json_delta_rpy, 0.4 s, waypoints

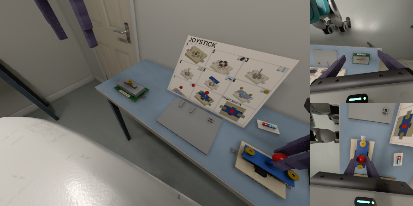R 383 -259 99, 0 0 -100, 97 -23 0, 34. L 355 415 330, 0 0 -100, 0 100 0, 128. Base. Camera 140 35 444, 59 30 -75, 45 -89 0

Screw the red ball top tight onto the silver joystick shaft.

{"right": {"rotation": {"roll": 0.0, "pitch": 0.0, "yaw": 30.0}, "grip": 0.32}, "left": {"position": {"x": 0.0, "y": 0.0, "z": -0.1}}}
